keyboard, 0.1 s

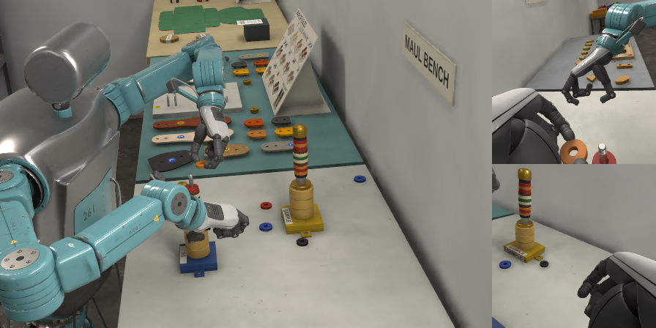R -99 751 1239, -12 86 49, 97 -1 25, 32, tips 16 14 108, 16 79 108, 6 43 74. L -134 674 1405, -38 87 -31, -61 2 79, 14, tips 17 -26 107, 17 -66 108, 7 -45 62. Base. Camera 902, -2 43 90, 100 5 0

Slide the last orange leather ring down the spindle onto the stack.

L> x2 middle 0 0 1
